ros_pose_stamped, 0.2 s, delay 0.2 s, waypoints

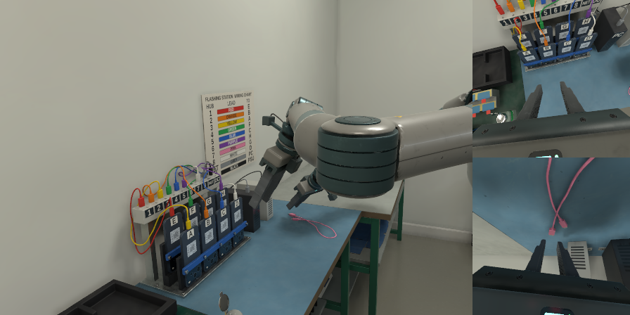R 715 -227 53, 64 -29 -71, 41 91 0, 29. L 610 294 260, 50 -5 -87, -9 -100 0, 46. Base. Camera 222 1080 566, 49 -85 -21, -87 -49 -5
right_pose: {position: {x: 0.7146, y: -0.2274, z: 0.0531}, orientation: {x: 0.196, y: 0.904, z: -0.080, w: 0.371}}
right_gripper: {position: 0.0289}
left_pose: {position: {x: 0.6103, y: 0.2944, z: 0.2605}, orientation: {x: 0.965, y: -0.046, z: 0.259, w: 0.011}}
left_gripper: {position: 0.0460}
base: {forward: 0.0000, left: 0.0000, turn_left: 0.000}

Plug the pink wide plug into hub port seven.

right_pose: {position: {x: 0.7149, y: -0.2279, z: 0.0532}, orientation: {x: 0.195, y: 0.905, z: -0.079, w: 0.371}}
left_pose: {position: {x: 0.6100, y: 0.2948, z: 0.2605}, orientation: {x: 0.965, y: -0.046, z: 0.259, w: 0.011}}
base: {forward: 0.0003, left: 0.0004, turn_left: 0.000}
